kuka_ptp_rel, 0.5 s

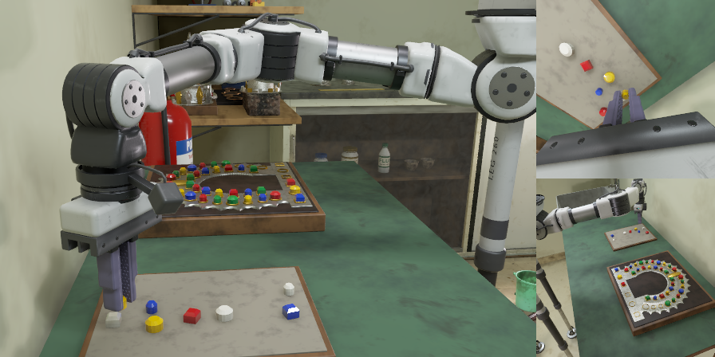R joints 22 98 -97 81 99 -84 92, 806 181 66, 1 -1 -100, 56 83 0, 13. Torso joints 595. Base. Camera 743 753 364, -17 -94 -28, -98 18 1

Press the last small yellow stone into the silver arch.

PTP_REL {A1 15.79, A2 2.80, A3 3.11, A4 13.26, A5 1.66, A6 -0.84, A7 -4.17}
GRIP(0.4)
